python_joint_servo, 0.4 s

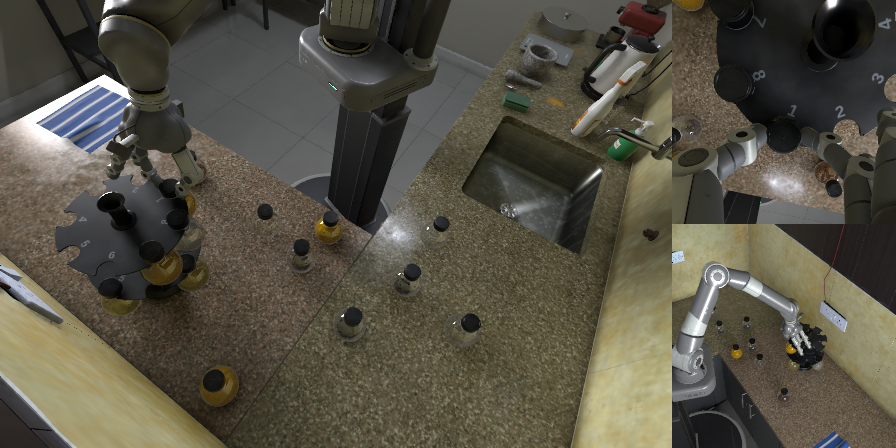R joints -51 34 -47 106 28 53 27, 615 152 262, 17 10 -98, 51 -86 0, 33, tips 0 -30 175, 30 106 172, 0 27 178, -30 100 174. Torso joints 871. Camera 659 682 840, -39 -39 -83, -80 59 10
arm.servo_j([-0.884, 0.599, -0.824, 1.853, 0.483, 0.921, 0.477])
arm.gripper.move(0.033)
arm.move_thumb(0.000, -0.030, 0.175)
arm.move_index(0.030, 0.106, 0.172)
arm.move_middle(0.000, 0.027, 0.178)
arm.move_ring(-0.030, 0.100, 0.174)
torso.move(0.871)

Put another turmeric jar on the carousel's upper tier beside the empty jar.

arm.servo_j([-1.021, 0.653, -0.922, 1.840, 0.503, 0.927, 0.796])
arm.gripper.move(0.018)
arm.move_thumb(0.000, -0.015, 0.171)
arm.move_index(0.030, 0.105, 0.172)
arm.move_middle(0.000, 0.004, 0.171)
